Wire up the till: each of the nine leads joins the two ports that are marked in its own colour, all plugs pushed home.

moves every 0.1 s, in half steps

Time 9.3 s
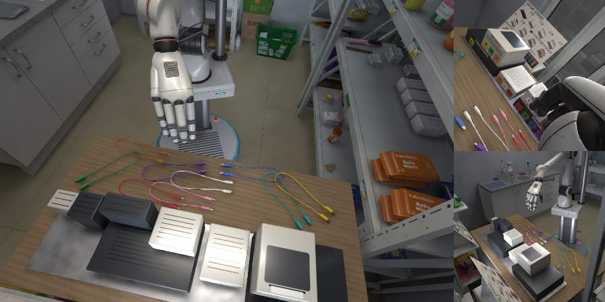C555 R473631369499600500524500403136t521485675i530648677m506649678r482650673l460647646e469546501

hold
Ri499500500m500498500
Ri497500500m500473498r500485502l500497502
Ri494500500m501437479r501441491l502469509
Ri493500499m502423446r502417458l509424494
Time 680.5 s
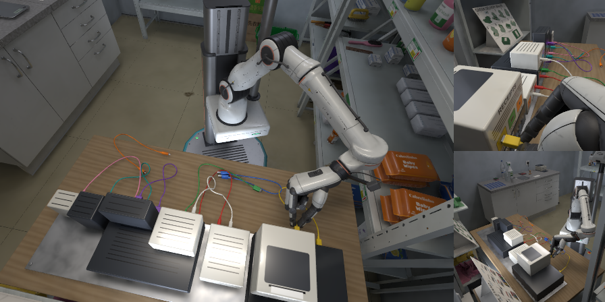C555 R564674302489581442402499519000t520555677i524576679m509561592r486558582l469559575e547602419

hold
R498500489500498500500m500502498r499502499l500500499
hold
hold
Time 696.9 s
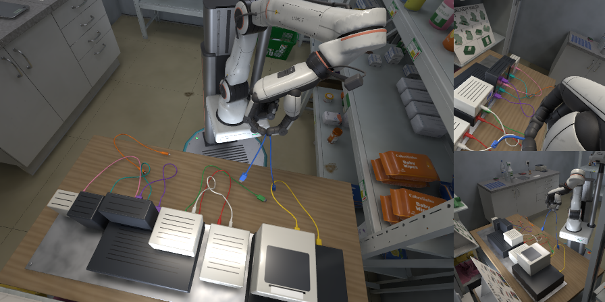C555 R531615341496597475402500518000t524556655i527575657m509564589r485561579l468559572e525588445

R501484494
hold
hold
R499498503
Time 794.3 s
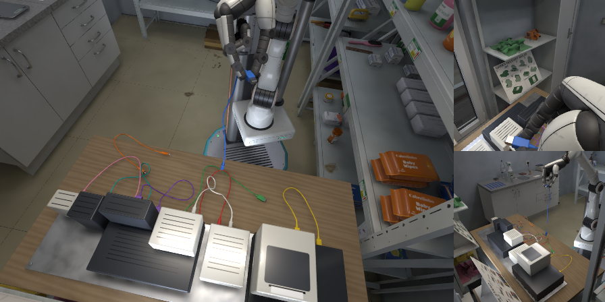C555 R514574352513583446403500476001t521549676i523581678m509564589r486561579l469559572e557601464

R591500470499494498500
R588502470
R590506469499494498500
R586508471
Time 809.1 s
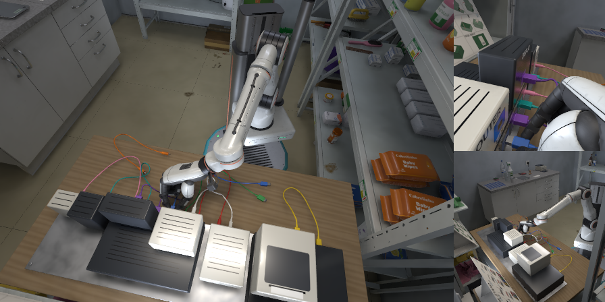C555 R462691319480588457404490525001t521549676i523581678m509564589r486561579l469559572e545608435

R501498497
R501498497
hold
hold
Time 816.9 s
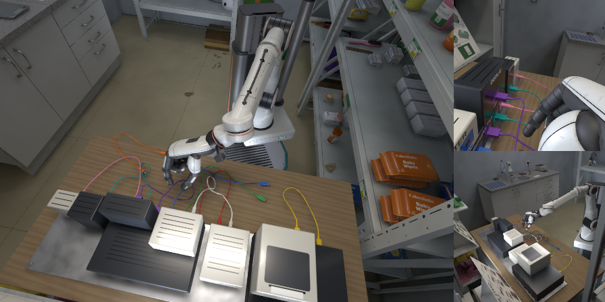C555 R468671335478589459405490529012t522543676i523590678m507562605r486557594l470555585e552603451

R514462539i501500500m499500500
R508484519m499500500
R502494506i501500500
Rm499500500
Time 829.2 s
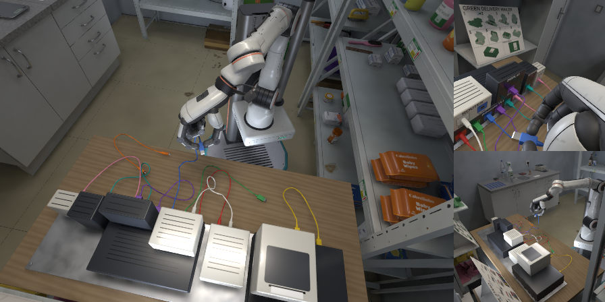C555 R485645349503595468401499486001t523551654i525583658m509564589r486561579l469560572e560601472

R431522486492536498500
R435530481493538500500
R441540477493538500500
R454552471493532500500
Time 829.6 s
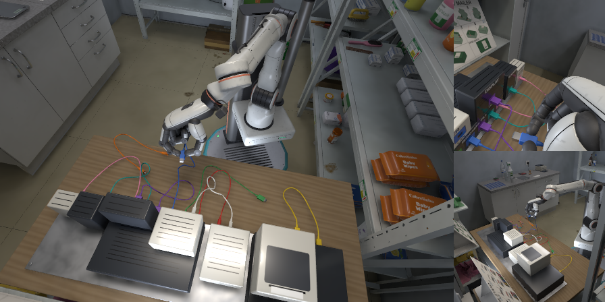C555 R471652345496593463401501513001t523551654i525583658m509564589r486561579l469560572e555601462

R471568464494524502500
R490580456497514502500
R503588450
R509580448
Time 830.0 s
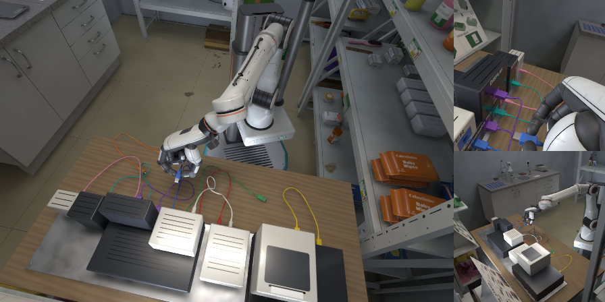C555 R469669335492592462402500521001t523551654i525583658m509564589r486561579l469560572e551602452

R508566451
R507544457
R505526465
R503514476t506525485i505476485
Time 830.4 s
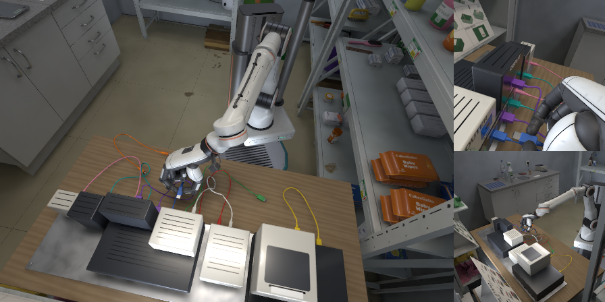C555 R470678326492592462402500521001t523551654i525583658m509564589r486561579l469560572e548605443

R502506492
Rt506522487i504479488m500500499r499501499
Rt505518490i503483491m500501498r499502498l500501498
R501498502500502500500t504513493i501487494
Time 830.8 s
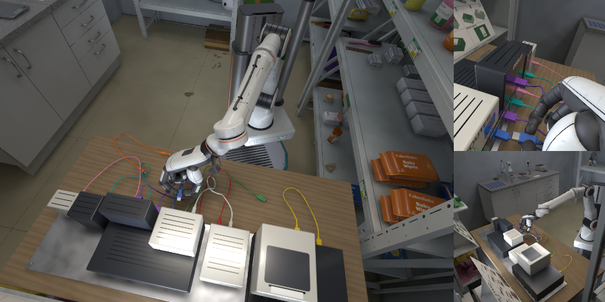C555 R470679325492592462402500521001t524552653i528582658m509565587r485562578l468561571e548605442

Rt503512494i499488494r500501499l500500499
Rm500499501l501499501
hold
Rr500499501
R499496498497500499500
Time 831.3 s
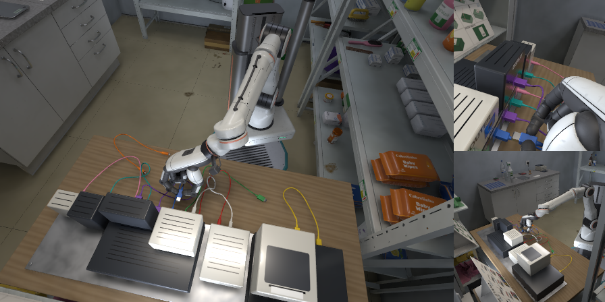C555 R470679325491592462402500522001t525551654i525583658m509564588r486562578l468560571e547605442

R499494491
R497492485497500499500
R497490478496498498500
R496492476493500497500
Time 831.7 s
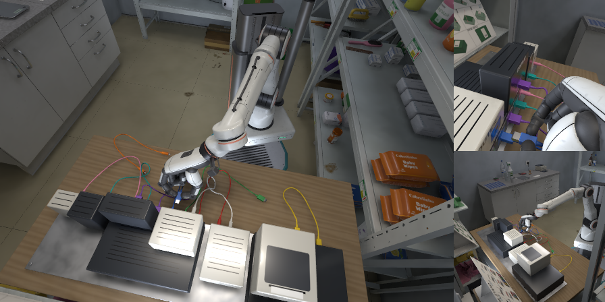C555 R469678322493591460402502522001t525551654i525583658m509564588r486561579l468560571e547606440

R497492473493500497500
R496498476494500499500t502514493i503487493m500500501l501500501
R498498482t502513494i502488494
R499498491497500499500
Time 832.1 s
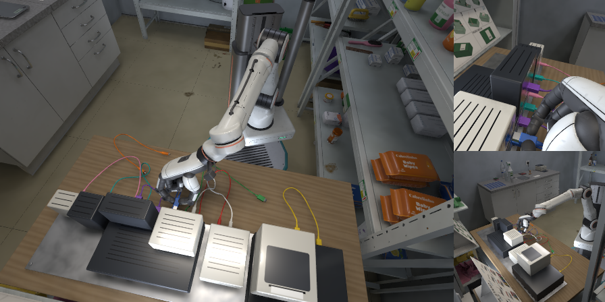C555 R468677316494590457403504522001t525551654i526583658m509564589r486561579l469560572e545607437

R501498497497500499500
Rt502513493
hold
hold
hold
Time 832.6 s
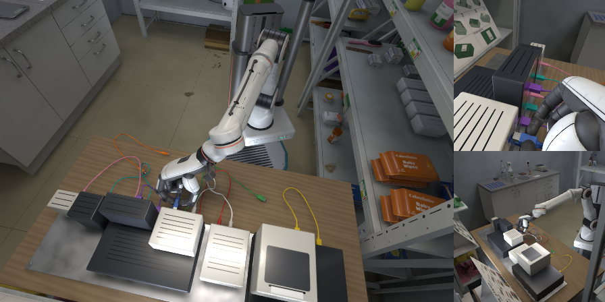C555 R468677316494589456403504522001t525551653i525583658m509564589r486561579l469560572e545607436

hold
hold
R502496503
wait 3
R498502501
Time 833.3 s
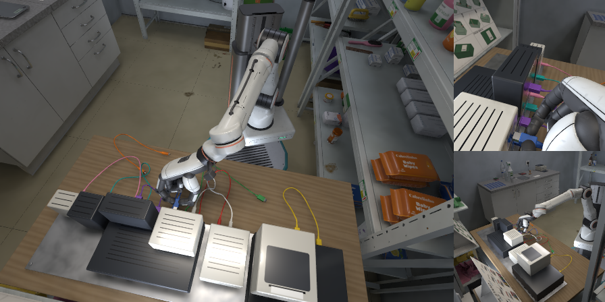C555 R468677316494589456403504522001t525551653i525583658m509564589r486561579l469560572e545607437

R497504499
R498502497
R499498496
R501498497
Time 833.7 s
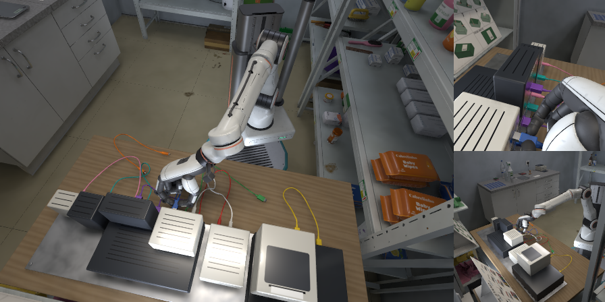C555 R468678315494589456403504522001t525551653i525583658m509564589r486561579l469560572e545608436

R502498499
hold
R500498500
R500498500
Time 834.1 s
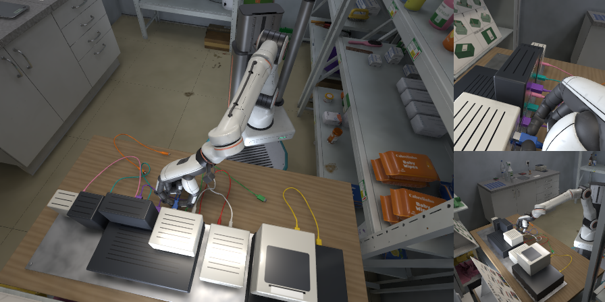C555 R468678315494589456403504522001t524551653i525583658m509564589r486561579l469560572e545608435

Rt501514493i503486493
Rt502518490i504482490
R502498499501500509500t502520489i504480488
R502496499503500515500t503523487i504477486
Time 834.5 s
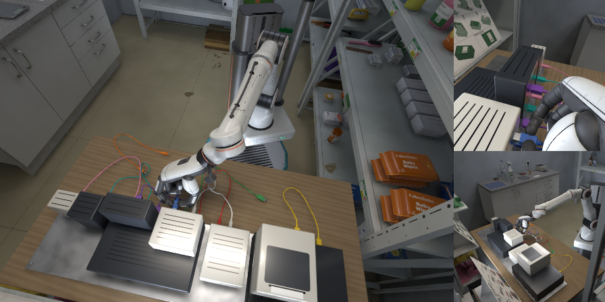C555 R468677315490589456402500522001t524552653i526583658m509564589r486561579l469560572e545608435

R503496498t504525485i504475484
Rt505526484i506474483
R501498497
R499498496t505526485
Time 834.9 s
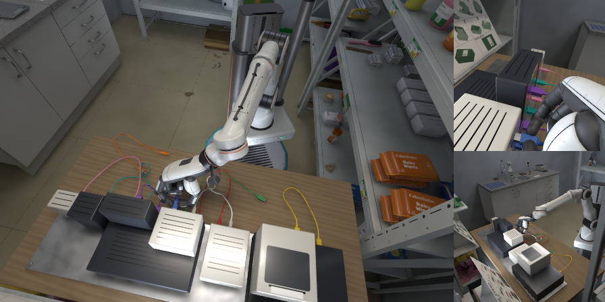C555 R467677314488589457403498522000t523552653i525583658m509564589r486561579l469560572e545608435

hold
hold
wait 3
R502500496501500502500
R504500495499504503500
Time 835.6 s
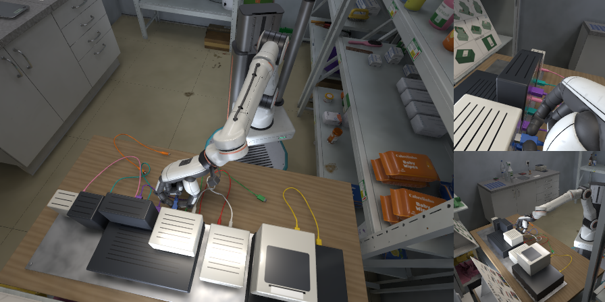C555 R467677314488589457403497522000t523552653i525583658m509564589r486561579l469560572e545608434

R504500492499506503500
R504500492501506502500
R504500492502506503500
R503500491501508504500
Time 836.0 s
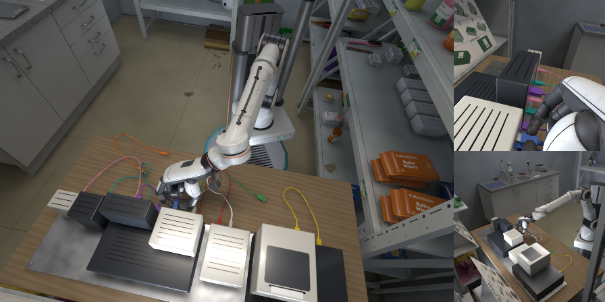C555 R467677313484589458404496527000t523552653i525583659m509564589r486561579l469560572e545609432

R503500491499506503500
R503500491
R502502492501502502500
hold
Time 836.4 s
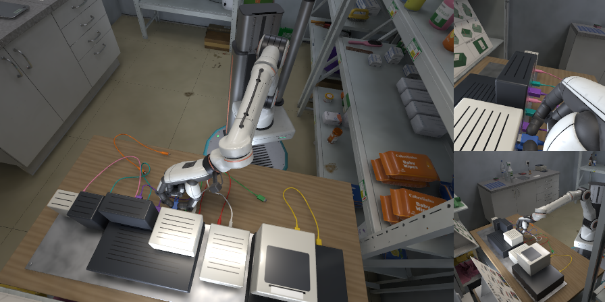C555 R467677313481589458405495531000t522552653i525583659m509564589r486561579l469560572e545610431

hold
hold
R503502493498498501500
R502502492494498502500
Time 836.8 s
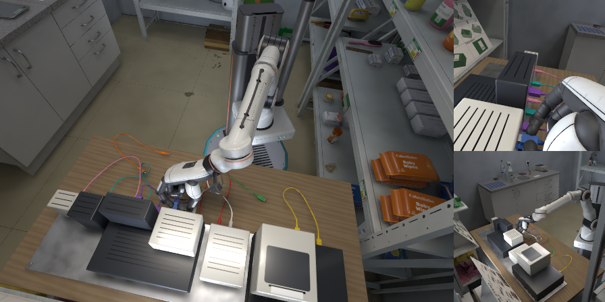C555 R467677313481589457405495530000t522553653i525583659m509564589r486561579l469560572e545610431

R501502490
hold
R501502487
R500502486
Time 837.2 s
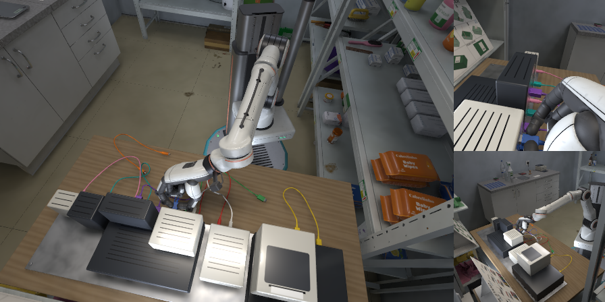C555 R467677312481588456405495530000t521553653i525583659m509564589r486561579l469560572e546609431

R500502486
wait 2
R502502489
R501502487
hold
Rt507524488i506472481
hold
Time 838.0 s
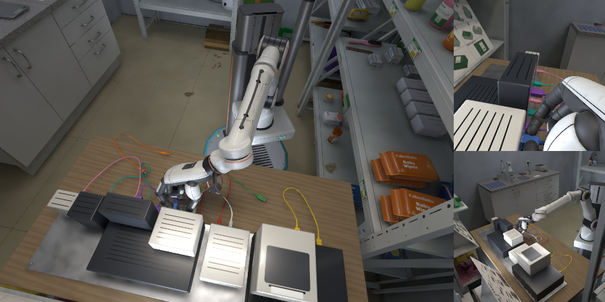C555 R467677311481588456405495531000t521553652i525583659m509564589r486561579l469560572e545610430

hold
R501500494t504512495i503485492
R502500499t500500499i499500500l500500501
R503500501t500499500i499501500l500500501
Rt500498500i499502500l501500500
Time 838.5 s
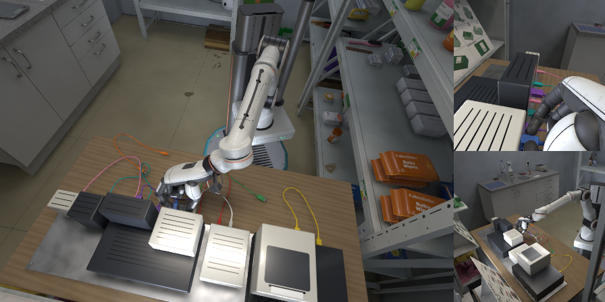C555 R467677311481588456405495530001t521552652i525585659m509564589r486561579l468560572e546609431

R501502502t500497500i500502500l501500500
R502502503t500496500i500502499
Rt501491502i499506499m500498506r500498505l501497503
R502500503t502490502i499503498m500497510l500498504
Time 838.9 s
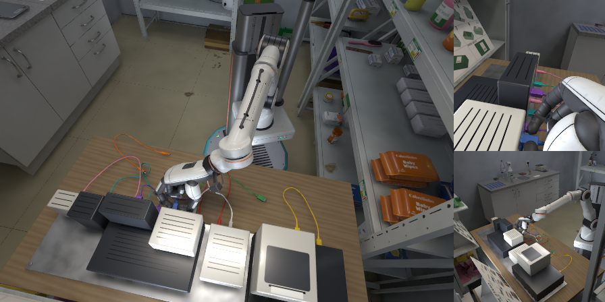C555 R467677312481588456405495530004t522550652i525588658m509564590r486561580l469559573e546609431

Rt503489503i500501499m500497511r500497510l501497508
R504502502t502491503m500500509r500499506l501499505
Rt501492503m500500503r500500505
Rm500500503r500500503l501500502
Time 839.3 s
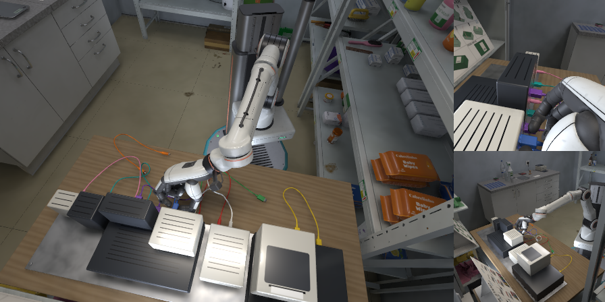C555 R467677312482588456405495530013t526542655i525589657m509561602r486558589l469556580e546609432

Rm500501503r500500503l500500502
Rt499498501m500501503r500500503l500500502
Rr500499502l500500503
Rt498500500
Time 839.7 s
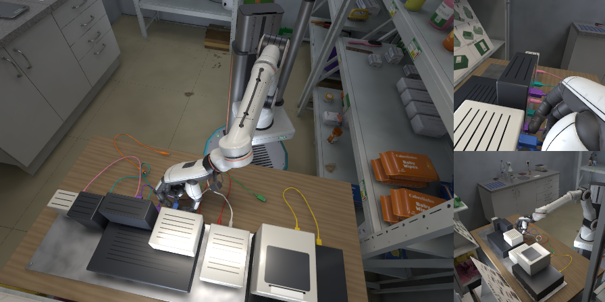C555 R467677312482588456405495530015t526540656i525589657m509562605r486558593l469556583e546609432

Rt498500500r500499501
Rt498501500l501499501
Rt498501500
Rt498501500
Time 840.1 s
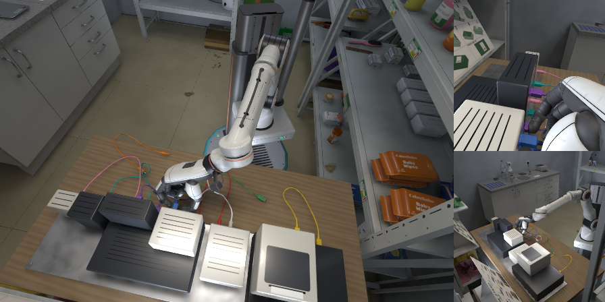C555 R468677312482588456405495530013t525541655i525589657m509562605r486557594l470555585e546609432

Rt498501499
Rt498501499
Rt497502499
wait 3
Rt498502500
hold
hold
R500480514
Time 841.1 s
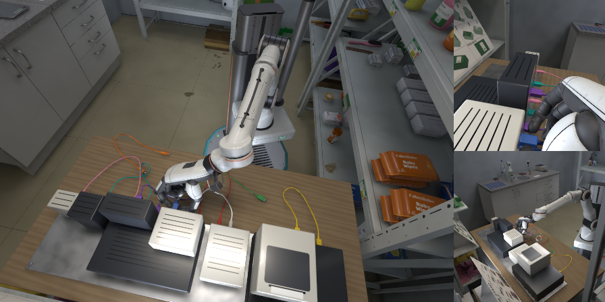C555 R468676312482588456405495530011t524544655i525589657m509562605r486557594l470555585e546609432

R498460530501498502500
R488452554501488502500
R475468570503478501500t501501500
R467484573503470501500t502500500
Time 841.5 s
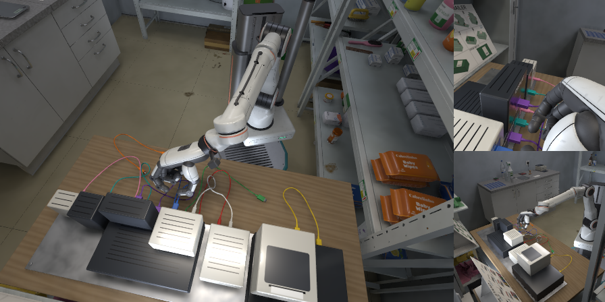C555 R465669322485588456403494522010t523545654i525589657m509562605r486557594l470555585e548605442

R466498568503466501500
R469506562502464499500t501500500
R471508558502464499500
R472506552503464501500
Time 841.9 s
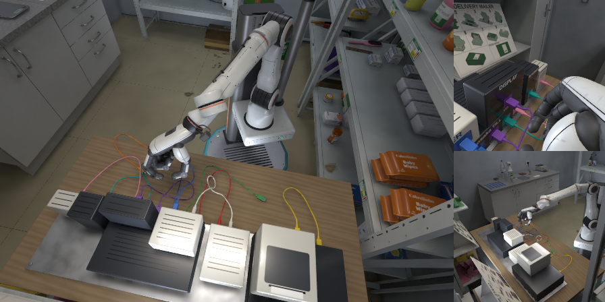C555 R458670336499589455400495492010t524545654i525589657m509562605r486557594l470555585e550602456

R475506546503466501500
R477506542501468502500
R478506539501470502500
R480506535502474499500
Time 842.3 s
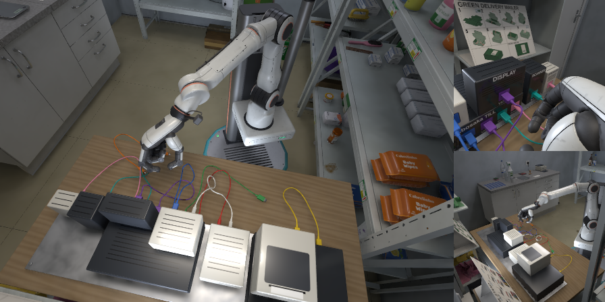C555 R454672345509590457405494469010t524545654i525589657m509562605r486557594l470555585e551602460

R482506534502472499500
R482508534503470501500
R478508536503468501500
R478510539502466499500
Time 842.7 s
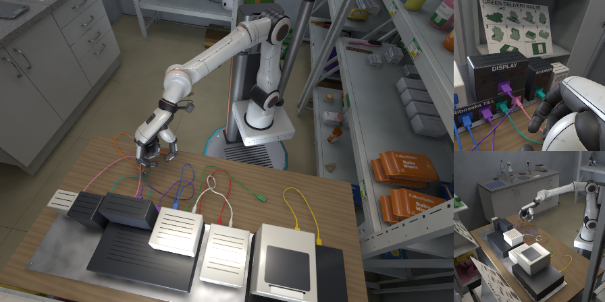C555 R450674352517591462413495451010t524545654i525589657m509562605r486557594l470555585e547602459

R476510543500464500500
R475510541501464502500
R474512544503462501500
R474514544504462499500
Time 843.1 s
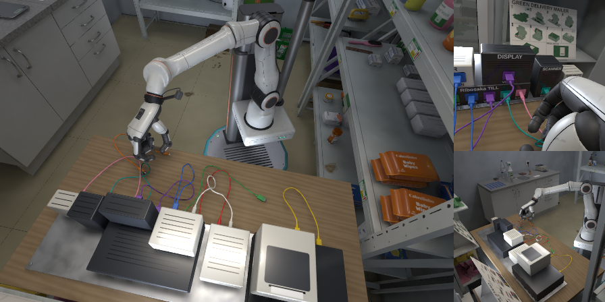C555 R444677363527592470432496427010t524545654i525589657m509562605r486557594l470555585e539604457

R475514546503462501500
R475516546502464499500
R473518549502464499500
R470522552504462499500
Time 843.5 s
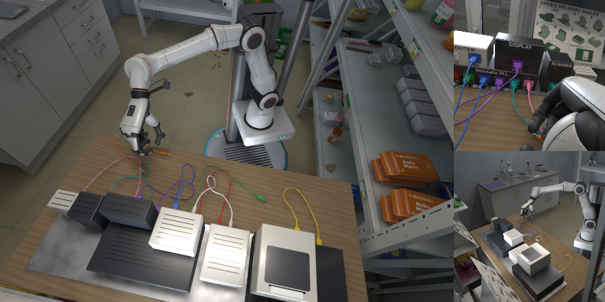C555 R439681374534592480454497411010t524545654i525589657m509562605r486557594l470555585e526608454

R471526553504462499500
R472540552504466499500
R475554548503472498500
R486556529503482498500
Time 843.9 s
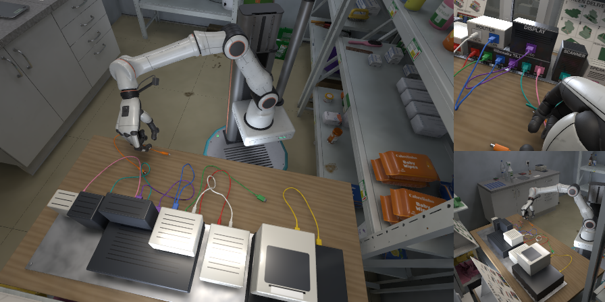C555 R433690385537592490476499403010t524545654i525589657m509562605r486557594l470555585e512615453

R497550509
R503528501
hold
hold
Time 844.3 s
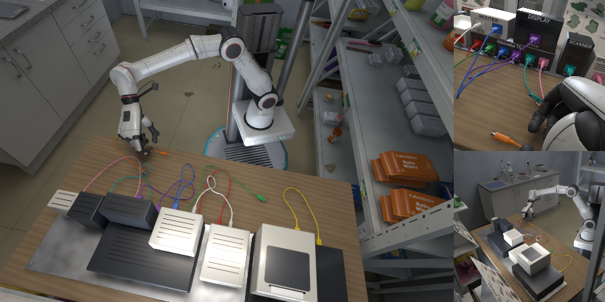C555 R433695385538592491477500403010t524545654i525589657m509562605r486557594l470555585e509617453

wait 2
R502498499
hold
R502500499
R502500499
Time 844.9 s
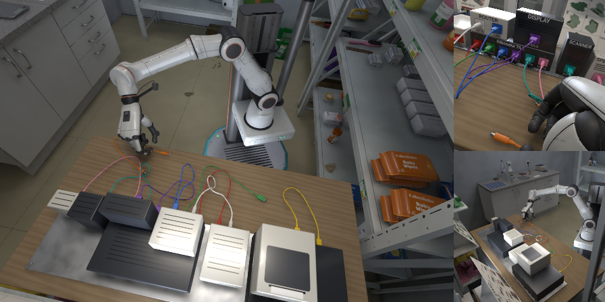C555 R433695385538592491477500403010t524545654i525589657m509562605r486557594l470555585e509617453

hold
hold
R521500496
R539504491
R552512487
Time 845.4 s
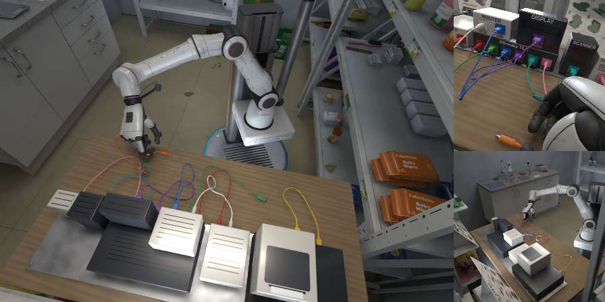C555 R437696384538592491477500403010t524545654i525589657m509562605r486557594l470555585e512615453

R550522488499500498500
R533530492
R512532497
R502524499
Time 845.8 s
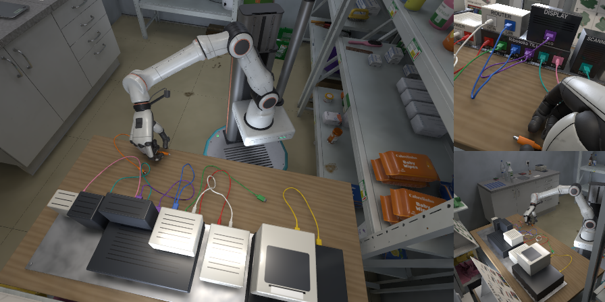C555 R444702382539592491477500403010t524545654i525589657m509562605r486557594l470555585e515613453

R503512501
R501504502
R500502500
hold
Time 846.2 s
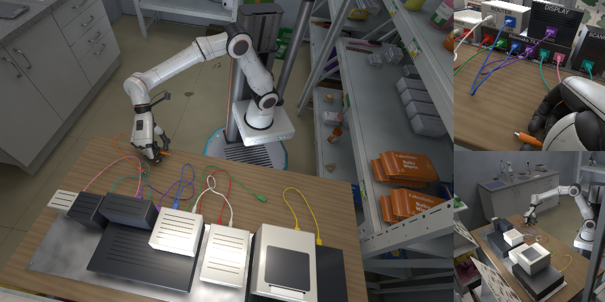C555 R443704382539592491477500403010t524545654i525589657m509562605r486557594l470555585e515613452

hold
hold
R503502501
hold
R503502501
Ri500499500
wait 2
Rt500504500i501495500
hold
Rt500504500i500495500
